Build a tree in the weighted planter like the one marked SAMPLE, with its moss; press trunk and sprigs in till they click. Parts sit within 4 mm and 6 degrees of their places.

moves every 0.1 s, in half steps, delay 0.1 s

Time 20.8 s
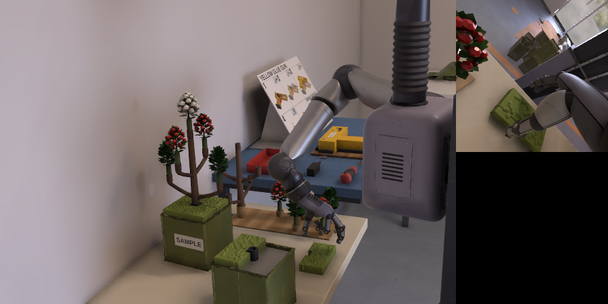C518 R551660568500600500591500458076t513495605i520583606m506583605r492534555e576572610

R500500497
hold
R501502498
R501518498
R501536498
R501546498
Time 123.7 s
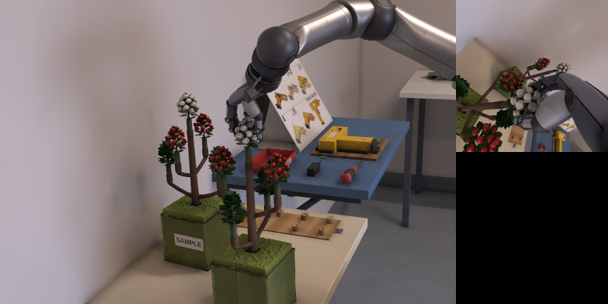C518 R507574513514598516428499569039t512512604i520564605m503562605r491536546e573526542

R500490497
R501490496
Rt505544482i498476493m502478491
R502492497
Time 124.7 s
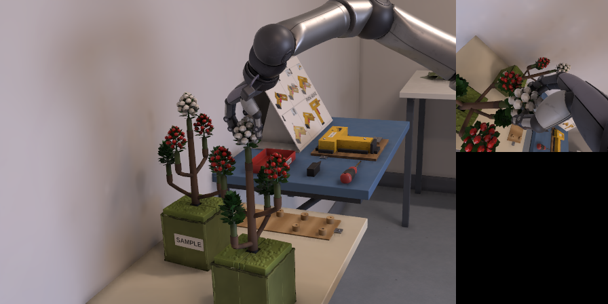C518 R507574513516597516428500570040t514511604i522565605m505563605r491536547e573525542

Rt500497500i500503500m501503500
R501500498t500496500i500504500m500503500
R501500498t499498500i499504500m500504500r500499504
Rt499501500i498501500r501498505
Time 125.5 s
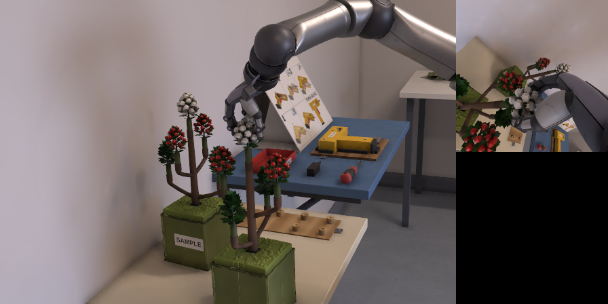C518 R507574513516598516428500569047t513509605i520568605m506569606r492533554e573525542

R504430498t500492500i500508500m500508500e511480493
R511422496t500491500i500509500m500509500
R529430492e527458491
R554442487t500496500e544440496
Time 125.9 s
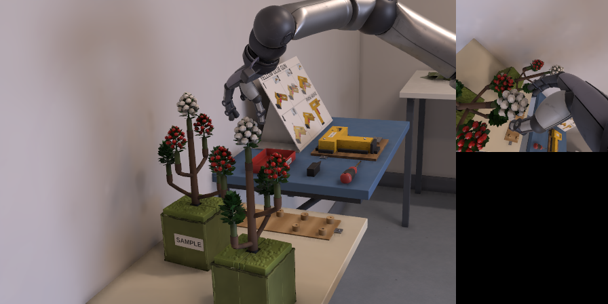C518 R508563513515598516428500569065t513500605i520578606m506578606r492534555e576521541

R578458483e553436507
R596472479e561434510
R593484479e559444509
R578492483
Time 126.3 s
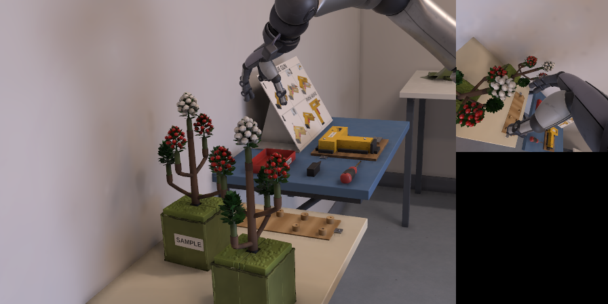C518 R519556511515598516428500569070t513498605i520581606m506581606r492534555e583512542

R553498488
R526500493
hold
hold
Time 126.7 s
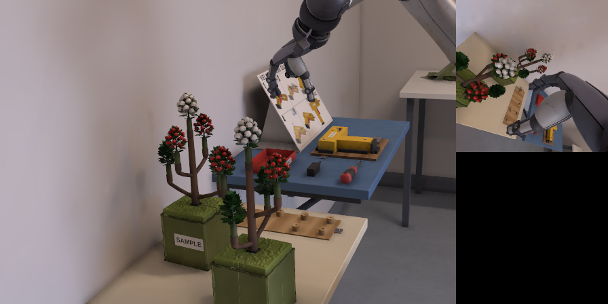C518 R529556509515598516428500569070t513498605i520581606m506581606r492534555e589507543

hold
hold
hold
hold
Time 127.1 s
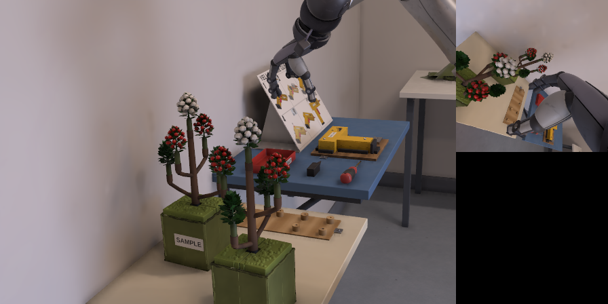C518 R529556509515598516428500569070t513498605i520581606m506581606r492534555e589507543

hold
hold
hold
hold
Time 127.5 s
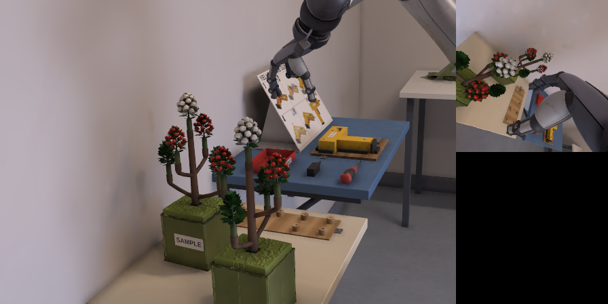C518 R529556509515598516428500569070t513498605i520581606m506581606r492534555e589507543

done
